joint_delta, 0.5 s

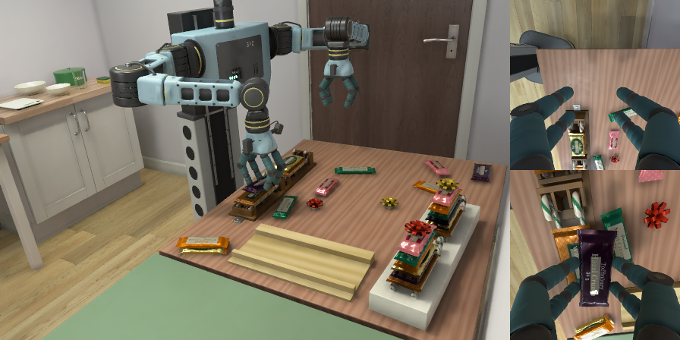R joints 92 60 -98 102 -91 84 -145, 481 -280 81, 1 0 -100, 99 13 1, 38, tips 19 -26 131, 19 28 131, -19 27 130, -19 -28 131. L joints 85 46 -73 118 -87 103 86, 403 140 170, 0 -1 -100, 97 24 0, 53, tips 18 34 131, 19 -35 131, -19 -35 131, -19 34 131. Torso joints 644. Base. Camera 1193 -928 544, -69 60 -41, 68 72 -8

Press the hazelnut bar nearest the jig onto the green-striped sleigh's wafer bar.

R534548459575508490450486t500510498i500486497m500488497r500509498 L512500494498507499501501t500500500i500500500m500499500r500501500 T496 B500500500
